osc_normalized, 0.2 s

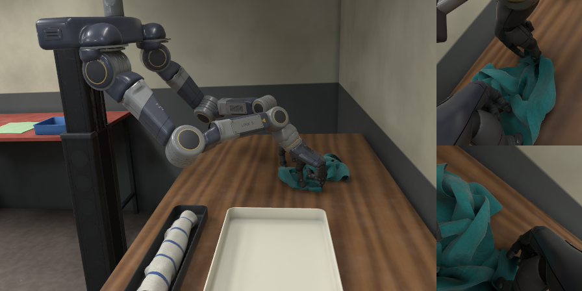R 638 -64 866, -1 0 -100, 99 -10 -1, 20, tips 15 23 124, 15 71 125, 6 44 74, -10 40 66, -21 39 59. L 581 71 869, 0 0 -100, -89 46 0, 22, tips 15 -21 124, 15 -72 125, 6 -44 74, -10 -41 66, -21 -39 60. Base. Camera 566 -1257 1351, -17 94 -28, 99 16 -6

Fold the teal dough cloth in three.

[0.000, -0.003, -0.021, 0.000, 0.000, 0.000, 0.57, -0.001, 0.006, 0.002, 0.000, -0.008, 0.000, 0.000, 0.000, 0.000, 0.000, 0.000, 0.000, 0.000, 0.000, 0.000, 0.000, 0.000, 0.000, 0.000, 0.000, 0.000, 0.56, 0.001, -0.016, 0.000, -0.004, 0.010, -0.002, 0.000, 0.000, 0.000, 0.000, 0.000, 0.000, 0.000, 0.000, 0.000, 0.000, 0.000, 0.000]
